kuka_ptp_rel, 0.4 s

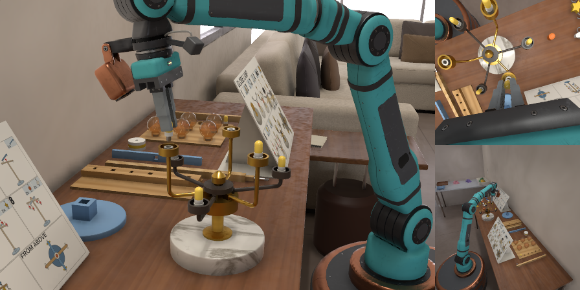R joints -59 21 64 8 102 51, 427 678 274, -18 -4 -98, -17 99 -1, 13. Base. Camera -48 1437 537, 42 -85 -32, -89 -45 2

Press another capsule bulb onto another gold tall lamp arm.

PTP_REL {A1 0.02, A2 -0.21, A3 1.53, A4 -0.04, A5 -1.31, A6 -0.21}
GRIP(0.0)
